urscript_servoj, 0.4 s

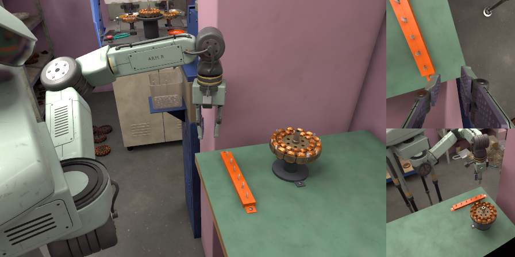R joints -82 113 71 108 -118 -100 -84, 614 158 106, -1 0 -100, -79 62 1, 30. Torso joints 586. Camera 226 -415 557, 43 73 -54, 85 -52 -3
servoj([-1.4362, 1.9673, 1.2317, 1.8879, -2.0665, -1.7532, -1.4710])
rq_move(192)
set_torso([0.586])

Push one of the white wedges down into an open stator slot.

servoj([-1.2992, 1.9341, 1.3202, 1.8256, -1.9882, -1.7054, -1.7982])
rq_move(232)
set_torso([0.587])
